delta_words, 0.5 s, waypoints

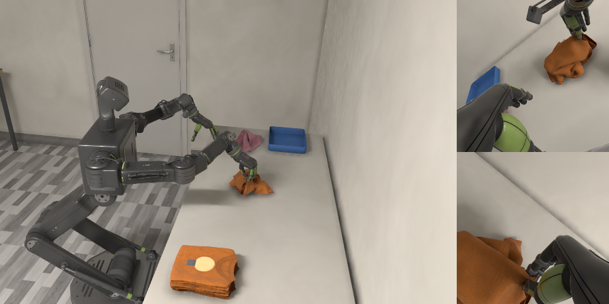R 132 952 1541, 5 100 -1, 98 -5 -17, 1, tips 15 33 124, 21 48 125, 5 49 126, -12 47 122, -27 49 109. L -85 875 1757, 0 100 0, -100 0 1, 96, tips 15 12 123, 21 -106 124, 4 -106 125, -13 -107 122, -28 -104 102. Base. Camera 1827, 2 47 88, 100 -4 0

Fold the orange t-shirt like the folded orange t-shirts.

R left 7 up 85 away 6 tipnear 1 ccw 5 tipright 5 close 1t505537483i498480490m500488493r500500500l500501500 L right 0 tipaway 0
